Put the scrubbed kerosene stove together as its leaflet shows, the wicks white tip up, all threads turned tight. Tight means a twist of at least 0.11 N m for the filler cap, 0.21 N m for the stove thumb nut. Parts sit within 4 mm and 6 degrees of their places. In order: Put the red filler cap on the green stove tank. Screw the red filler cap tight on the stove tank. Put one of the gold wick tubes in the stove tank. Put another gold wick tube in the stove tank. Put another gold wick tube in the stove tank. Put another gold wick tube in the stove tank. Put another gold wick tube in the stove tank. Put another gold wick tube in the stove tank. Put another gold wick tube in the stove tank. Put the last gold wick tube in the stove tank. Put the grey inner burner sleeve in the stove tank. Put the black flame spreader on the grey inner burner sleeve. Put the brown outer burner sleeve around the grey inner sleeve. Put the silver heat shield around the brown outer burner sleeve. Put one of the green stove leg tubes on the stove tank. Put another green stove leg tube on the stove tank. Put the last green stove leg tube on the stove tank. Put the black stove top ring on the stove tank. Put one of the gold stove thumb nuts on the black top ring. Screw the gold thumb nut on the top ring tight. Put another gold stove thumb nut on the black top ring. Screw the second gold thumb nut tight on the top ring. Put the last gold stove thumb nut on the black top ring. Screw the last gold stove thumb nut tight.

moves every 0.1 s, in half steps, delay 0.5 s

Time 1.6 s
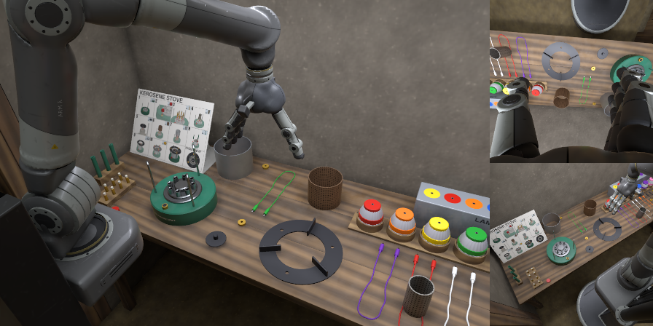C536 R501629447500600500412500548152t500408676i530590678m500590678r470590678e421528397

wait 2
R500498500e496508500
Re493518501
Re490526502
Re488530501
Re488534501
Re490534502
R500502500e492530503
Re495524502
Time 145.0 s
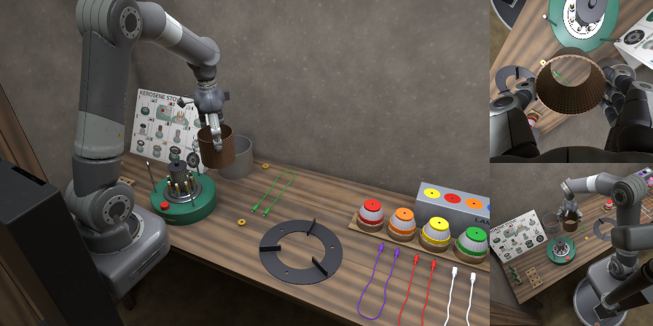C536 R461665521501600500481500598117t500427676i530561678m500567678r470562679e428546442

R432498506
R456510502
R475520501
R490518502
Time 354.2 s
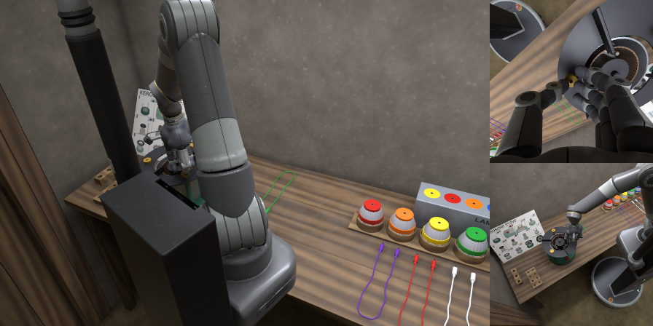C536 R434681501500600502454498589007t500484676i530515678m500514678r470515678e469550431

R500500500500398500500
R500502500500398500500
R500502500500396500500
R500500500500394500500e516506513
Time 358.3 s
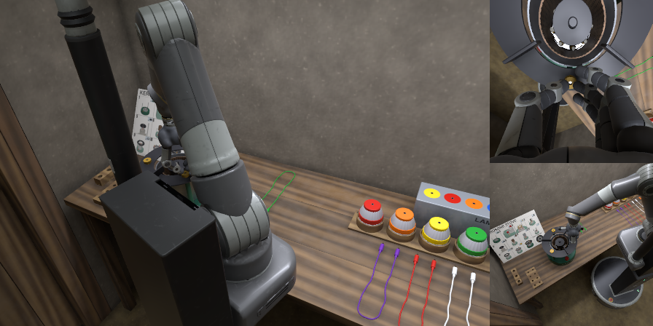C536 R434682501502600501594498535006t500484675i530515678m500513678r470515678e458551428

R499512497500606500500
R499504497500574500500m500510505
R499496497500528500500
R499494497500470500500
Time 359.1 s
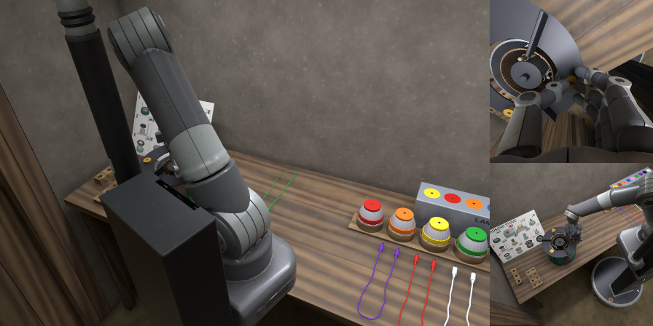C536 R435682501501600498539498408008t500484675i530515678m500515678r470515678e446553424

R500500500499392502500
R502500501500392500500
R500502500500392500500
R498502499500394500500
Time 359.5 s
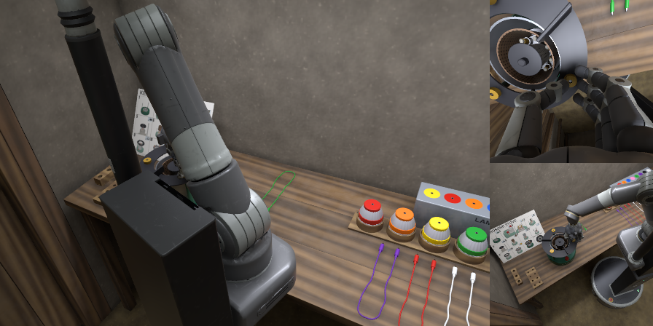C536 R435681500502600499576498435012t500484675i530515678m500520680r470515678e450552425

R500500500500394500500
R502500501500394500500
R501502498499396502500
R501502498499398502500e518498505
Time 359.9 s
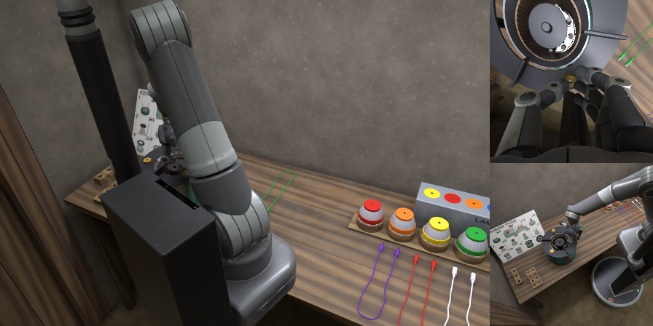C536 R435681501502600500600498501008t500484675i530515678m500515678r470515678e456550427

R500500500500398500500
R498500499500398500500
R500500500500398500500
R502502501500398500500
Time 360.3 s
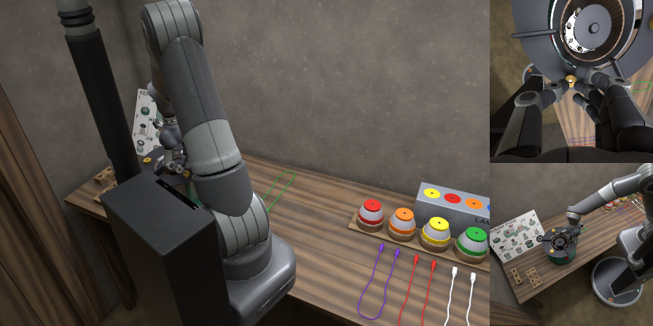C536 R435681501502600502559497580008t500484675i530515678m500515678r470515678e462550428

R500502500500398500500
R500500500500398500500
R502500501500398500500
R500500500500398500500
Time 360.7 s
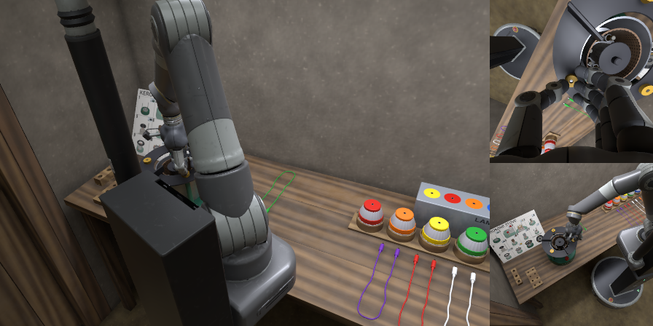C536 R434681501500600502495498600007t500484675i530515678m500515678r470515678e466549429

R500502500500398500500
R501502498500398500500
R501500498500398500500
R500500500500396500500e514506512
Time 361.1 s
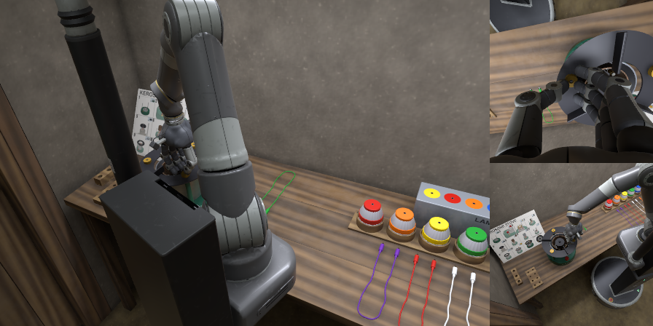C536 R434681501498600502420498560007t500484675i530515678m500515678r470515678e471550432

R500502500500394500500
R500502500500394500500
R500500500500394500500
R501502498500404500500
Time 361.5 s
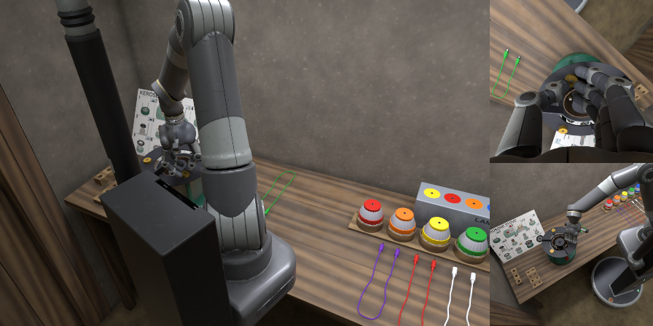C536 R434681501498600500400498496007t500484675i530515678m500515678r470515678e477551435

R500510500501442498500
R500518500
R498514499500498500500
hold
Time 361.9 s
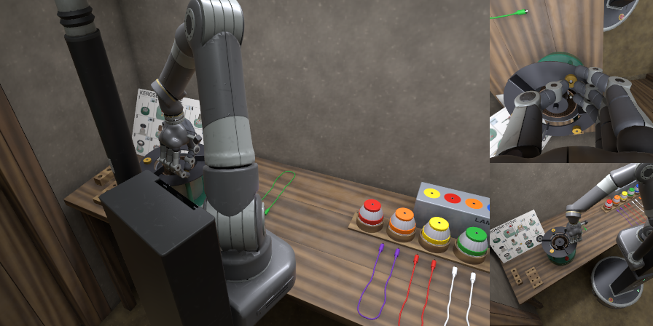C536 R434681501498600499441498419007t500484675i530515678m500515678r470515678e481552437

hold
R501510503500546500500m500502502
R501510503500592500500t500499501
R501512503500610500500m500502503
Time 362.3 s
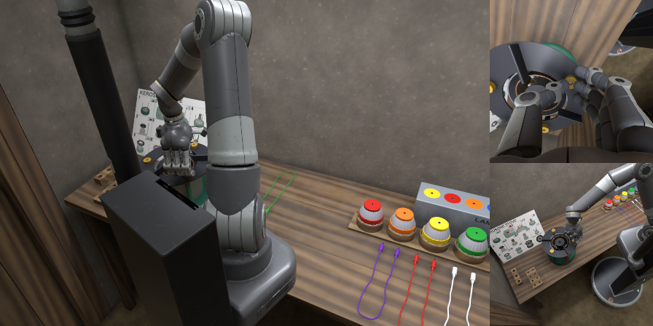C536 R435682500500600498483498401007t500484675i530515678m500514677r470515678e484554440

R501512503501612498500m500502503
R501512503501612498500
R501512503501610498500
R504512502500608500500m500503503
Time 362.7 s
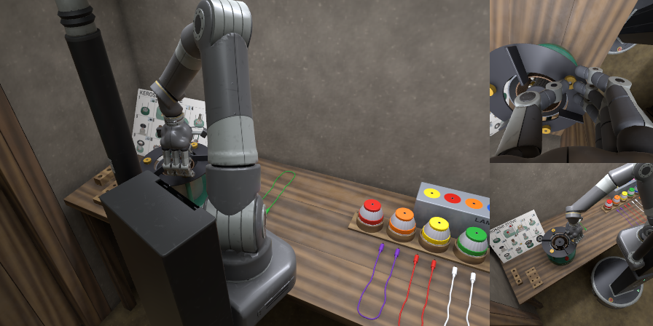C536 R434682500500600498479498402006t500484675i530515678m500513677r470515678e483554440

R504512502500608500500t500499500e469496486
R505512503501606498500m500504503
R504514502499606497500
R504514500498606499500t500501500m500504503
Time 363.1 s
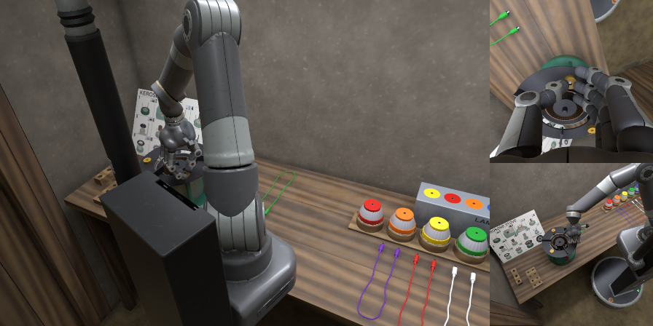C536 R434682500498600499410498456007t500483676i530515678m500513677r470515678e478552437

R506514501498606499500t500501500m500505503
R505514498499606497500
R505514498499606497500
R505514498498606499500m500506503
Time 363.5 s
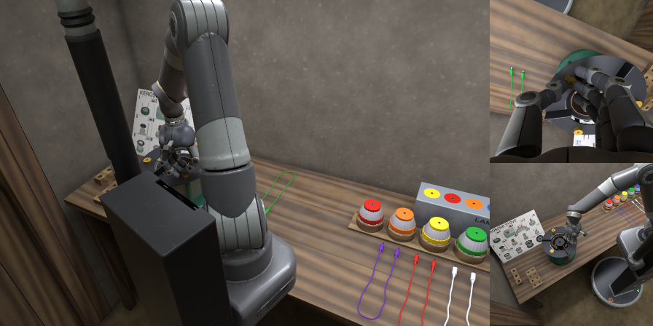C536 R434682500497600501406497533007t500483676i530515678m500513678r470515678e473550433

R505514498498606499500
R504514497498606499500
R504512497498608499500
R504512496497610501500m500507504
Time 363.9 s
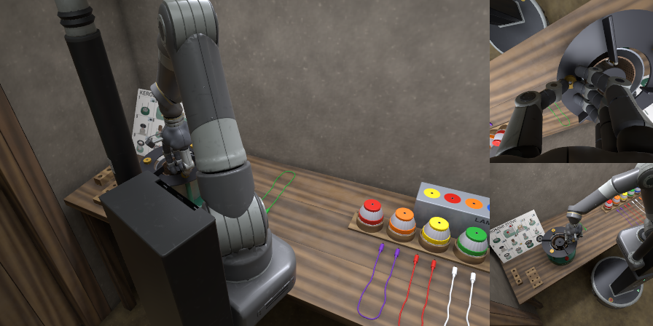C536 R434682501499600502456497590007t500483676i530515678m500513678r470515678e468550431

R502512496497610501500e466508496
R500514496497612501500e462508496
R500514496498612499500m500508504
R500514496498610499500
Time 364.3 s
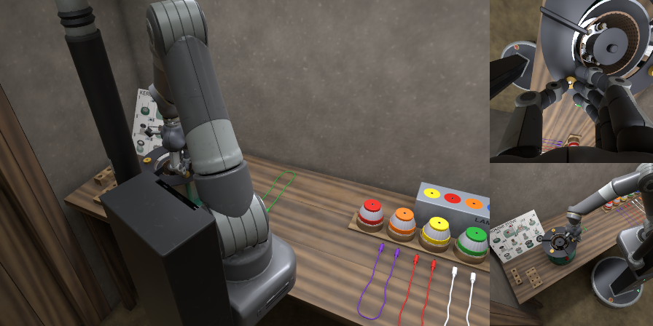C536 R434682501500600503523497597006t500483676i530515678m500513678r470515678e463550429

R500514496499610502500
R499514497499610502500m500508503
R499514497499612502500
R499514497500610500500
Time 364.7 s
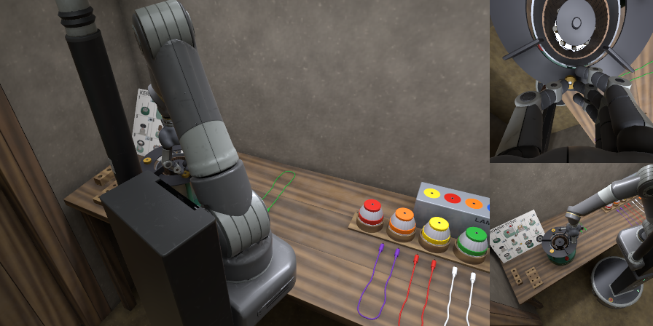C536 R435682501502600502591498540007t500483676i530515678m500513678r470515678e456551427

R499514497500610500500m500508504
R498508499500586500500
R498498499500544500500
R499494497499488502500
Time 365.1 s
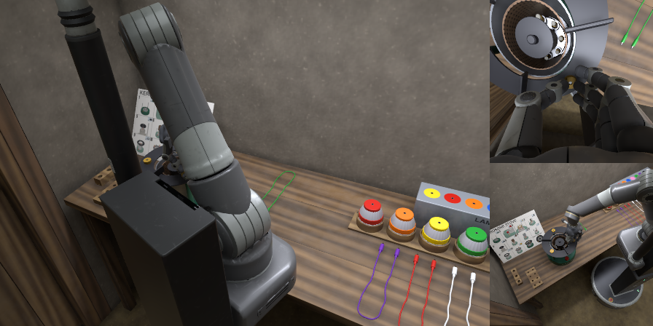C536 R435682501502600500592498461007t500483676i530515678m500514678r470515678e450552426

R501496498501434503500m500503501
R502498501502404501500m500495498
R500500500500394500500m500494497
R500500500500392500500
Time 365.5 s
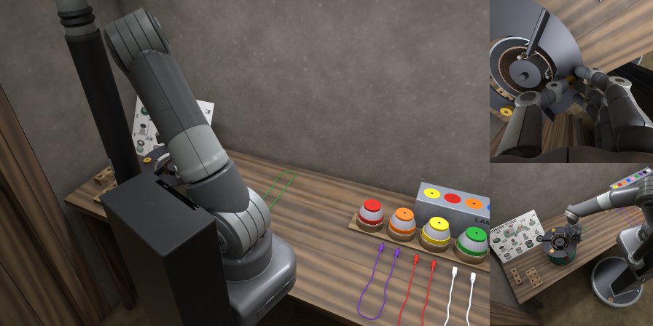C536 R435682501501600498541498409008t500483676i530515678m500514678r470515678e444554424

R500500500500394500500
R500500500500392500500m500499499
R500500500500392500500
R500500500500394500500
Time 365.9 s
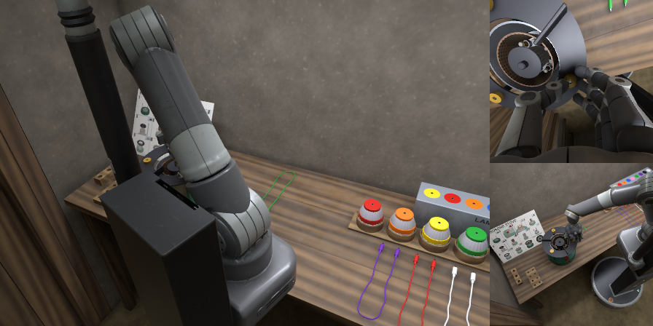C536 R435682500501600499572498431013t500483676i530515678m500520681r470515678e448552424

R503502499500394500500e521498504
R501502498499392502500
R498500499499392502500
R502500501500394500500
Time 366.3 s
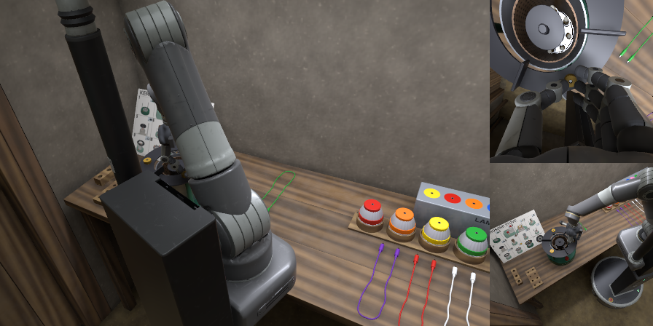C536 R435681500502600500600498495009t500483676i530515678m500515678r470515678e454551426

R502502501500396500500
R500502500500398500500
R500500500500398500500
R500500500500398500500
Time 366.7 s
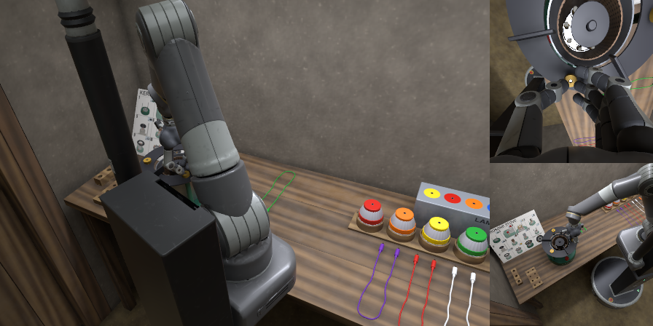C536 R435682501502600502571498570008t500483676i530515678m500515678r470515678e460550427

R500500500500398500500
R500502500500398500500
R500502500500398500500e515502510
R500500500500398500500
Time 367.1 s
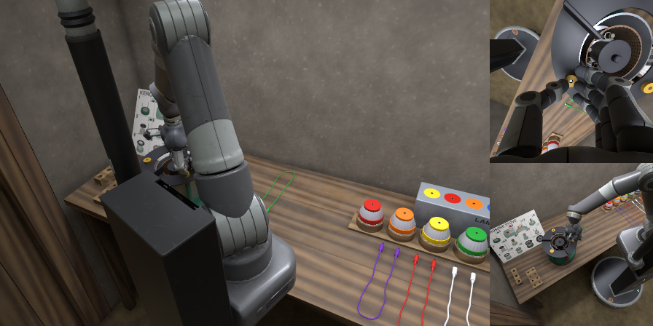C536 R435681501500600502499498600008t500483676i530515678m500515678r470515678e465550429

R498500499500398500500
R503500499500398500500
R503500499500398500500
R500502500500398500500
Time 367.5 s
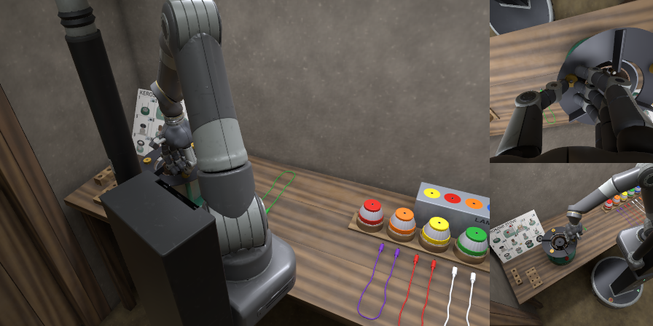C536 R434681501498600502422498563008t500483676i530515678m500515678r470515678e471550431

R498502499500396500500
R500502500500394500500
R503500499500392500500e516506513
R501502498500396500500
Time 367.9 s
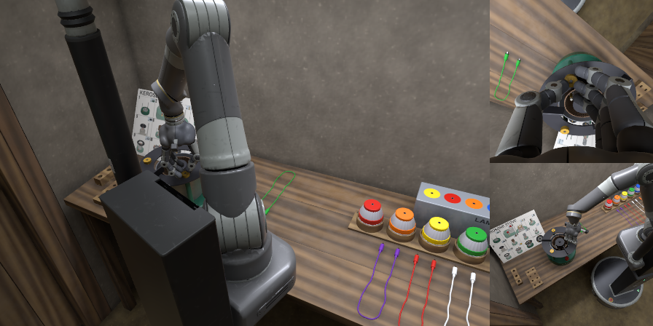C536 R434681501498600500400498500008t500483676i530515678m500515678r470515678e475550434

R498508499501434498500
R500518500501476498500
R500514500500496500500
hold
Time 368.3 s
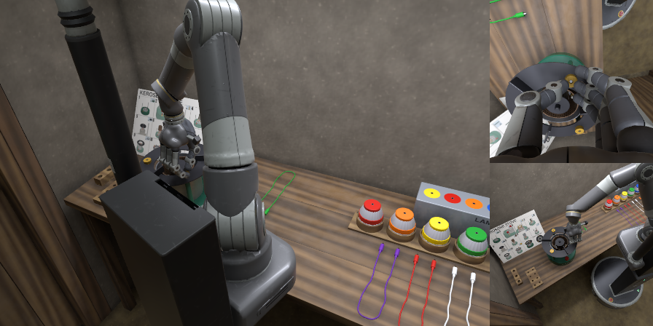C536 R434681501498600499437498422008t500483676i530515678m500515678r470515678e480552437

Rm500501502
hold
R500512500500508500500
R502512501500544500500m500501502
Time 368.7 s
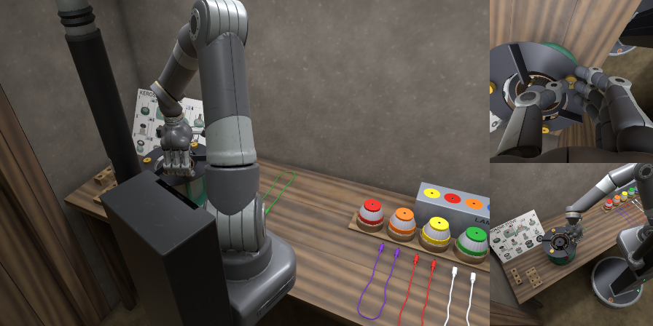C536 R434683500500600498484498401007t500483676i530515678m500514677r470515678e482553439

R501512503500584500500
R499512502500604500500m500501503
R501512503500610500500t500500499
R501512503501610498500m500502503
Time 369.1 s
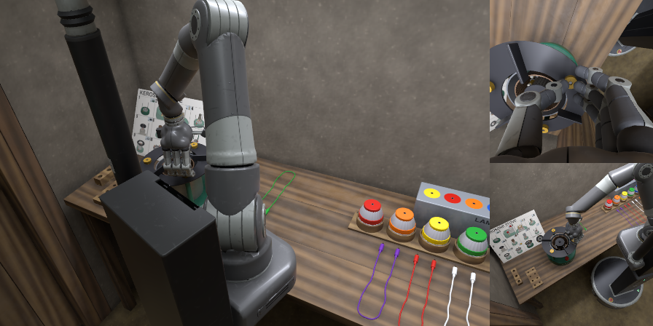C536 R434683500500600498484498401007t500483676i530515678m500514677r470515678e482553439

R502512501501610498500
R504514502501610498500
R505512503500608500500t500500501m500504503
R506512501500606500500
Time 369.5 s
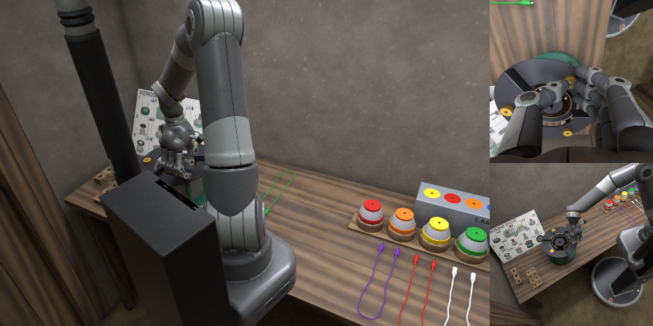C536 R434683500498600498437497422007t500483676i530515678m500514677r470515678e479552438

R504514500499606497500m500504503
R504514500499606497500e466502492
R504514500498606499500e466502492
R504514500498606499500m500505503
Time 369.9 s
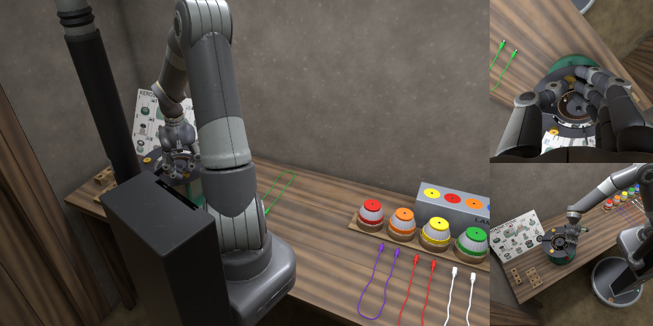C536 R434682500498600500400498493006t500484675i530515678m500513678r470515678e474551435

R505514498498606499500
R505514498498606499500
R504514497498608499500m500506503
R504514497498610499500
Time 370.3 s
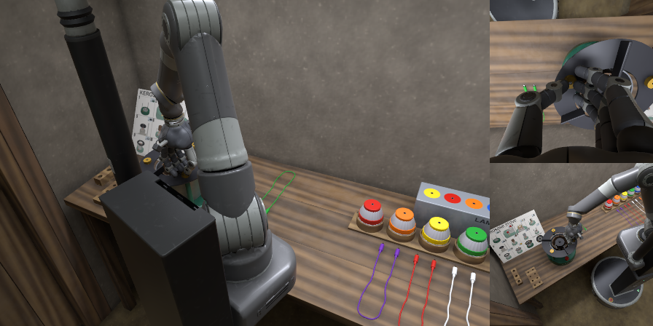C536 R434682501498600502424497565006t500483676i530515678m500513678r470515678e469550432

R504514497498612499500
R504514497497612501500
R502514496497612501500m500507503
R500514496497610501500
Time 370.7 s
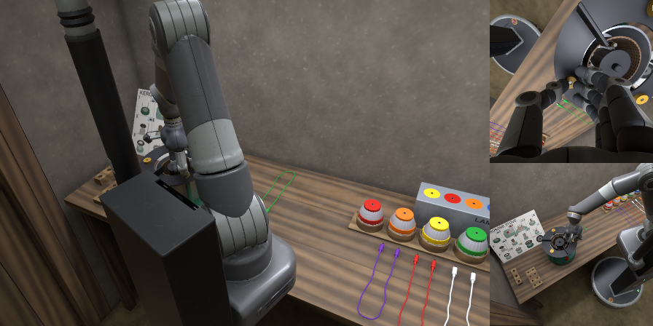C536 R434682501499600503492497600006t500483676i530515678m500513678r470515678e464550429

R500514496497610501500m500508503e462510496
R500514496498610499500
R500514496498610499500
R499514497499610502500
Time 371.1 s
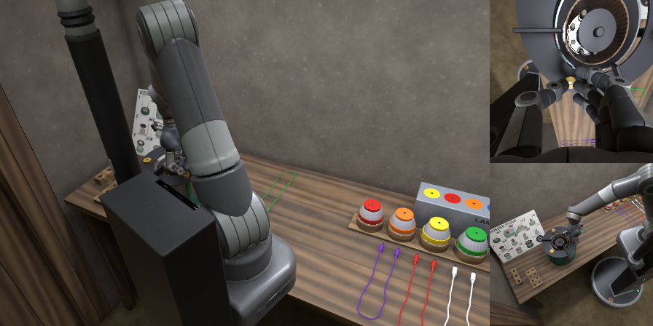C536 R434683501501600503568497574006t500483676i530515678m500513678r470515678e458550428

R501512498499612502500
R499512497500610500500
R499512497500610500500m500508504
R499508497500586500500
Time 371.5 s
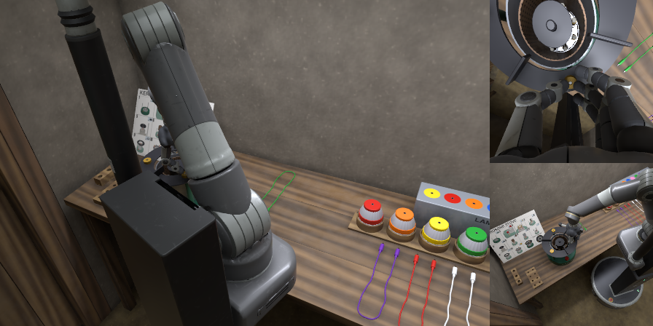C536 R435683501502600501599498511007t500483676i530515678m500514678r470515678e451552426

R498498499500542500500
R501494498500488500500
R501496498502434501500m500502500
R502498501501402503500m500495498
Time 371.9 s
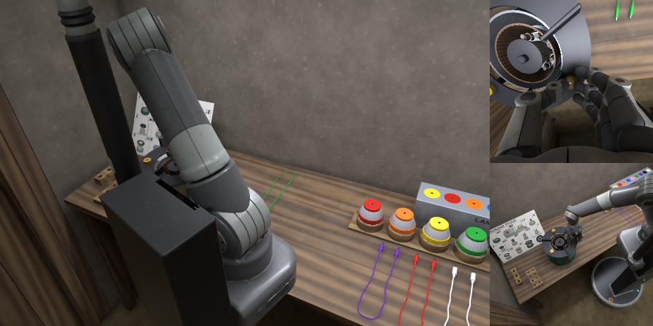C536 R435683501502600499569498427007t500483676i530515678m500514677r470515678e445554424

R502498501500392500500m500494497
R500500500500390500500
R498500499500390500500
R500500500500390500500
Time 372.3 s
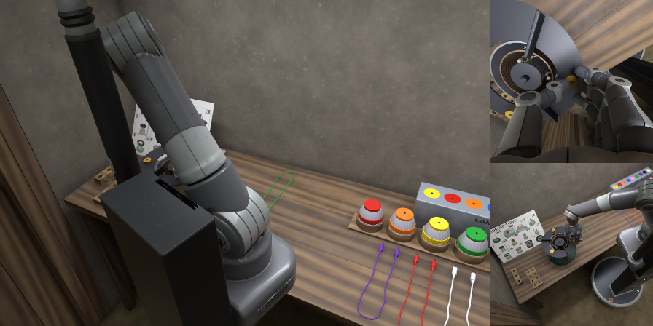C536 R434682500502600498543497410014t500483676i530515678m500521681r470515678e443554423

R500500500500390500500
R500502500500390500500e522496505
R500502500500392500500
R500500500498392499500
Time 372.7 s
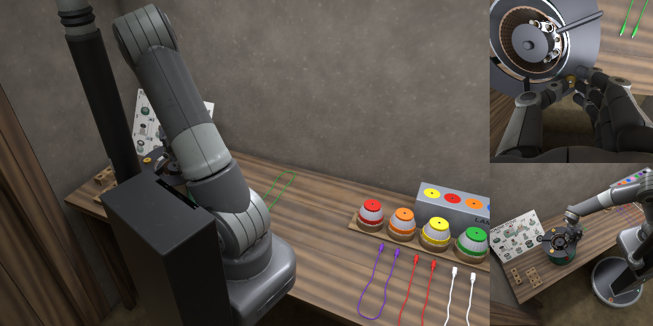C536 R435682500502600499594498467009t500483676i530515678m500516678r470515678e450552425

R500500500497394501500
R501500498499396502500
R501500498500396500500
R500500500500396500500
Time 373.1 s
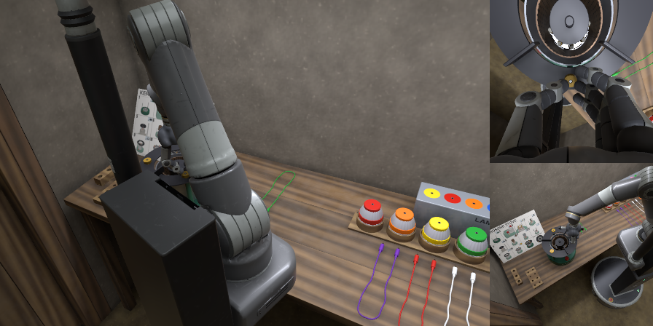C536 R435682501502600502588497548008t500483676i530515678m500515678r470515678e456550426

R500502500500396500500
R502502501500394500500
R500500500500396500500e518502509
R500500500500396500500
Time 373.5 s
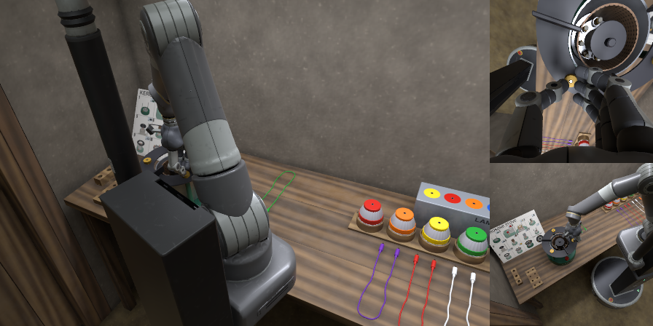C536 R435682501501600502525498597008t500483676i530515678m500515678r470515678e461550428

R500502500500396500500
R500502500498396499500
R500500500498396499500
R500500500500394500500
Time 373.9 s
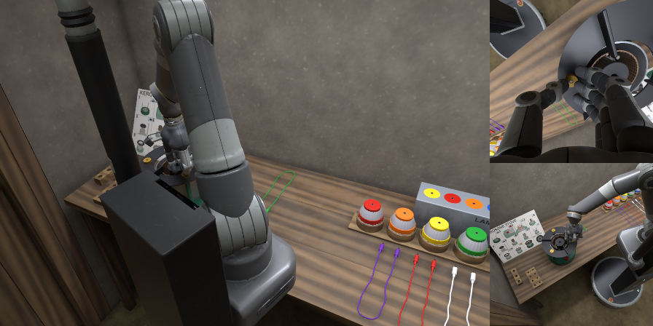C536 R435682501499600502448498585008t500483676i530515678m500515678r470515678e467550430

R501502498500396500500
R501502498500396500500e517504511
R500502500500396500500
R500500500500398500500
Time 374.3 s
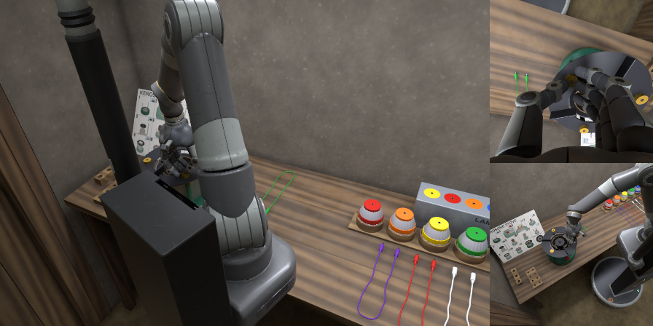C536 R434682501498600501403498523008t500483676i530515678m500515678r470515678e471550432

R501506498500428500500
R501516498500470500500
R498516499
R499512502500500500500m500500501
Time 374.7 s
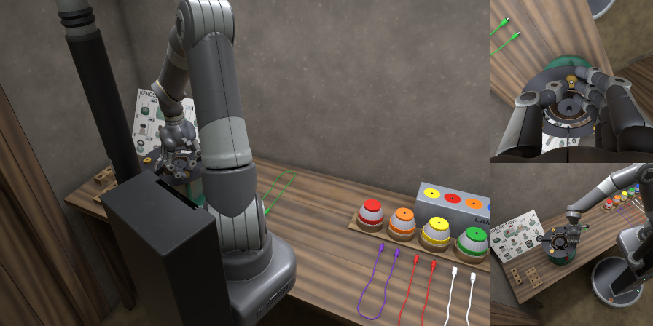C536 R434682501499600499416498446008t500483676i530515678m500515678r470515678e476551435

hold
Rm500501502
Rt500500499
R501512503500534500500
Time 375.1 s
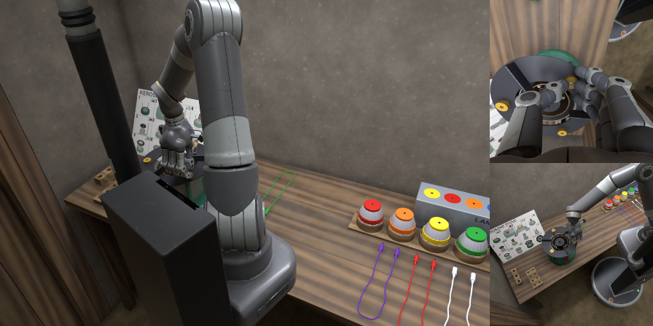C536 R434683500499600499455498411008t500483676i530515678m500514677r470515678e479552438

R501512503500580500500
R501512503500604500500m500501503
R501512503500610500500
R503512504501610498500m500502503
